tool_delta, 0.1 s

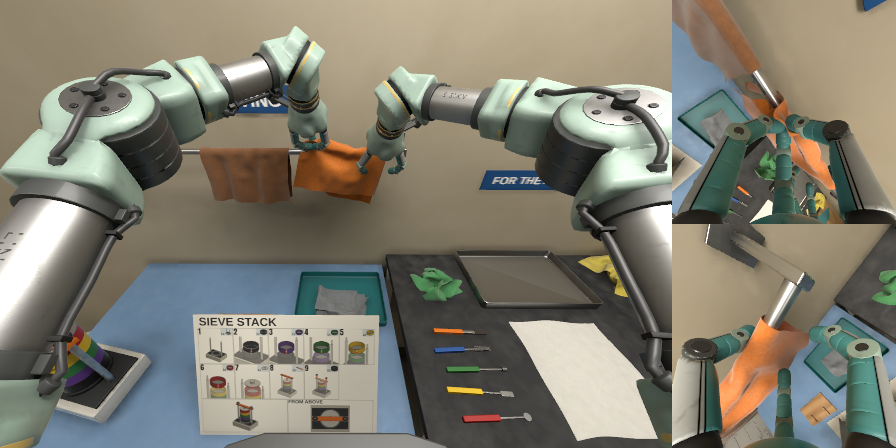R 114 259 634, 0 77 63, 0 63 -77, 67, tips 0 -43 147, 35 20 147, -35 21 147. L -62 207 633, 1 78 63, 0 -63 78, 0, tips 0 11 145, 5 -4 144, -6 -4 144. Base. Head 0 36. Camera 1555, 0 59 81, 100 0 0

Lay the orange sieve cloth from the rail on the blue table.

R500500496500500500499t500502500i500501500m500500500 L500500500500500500499t500491495i490507493m510507493 B500500500 E500499
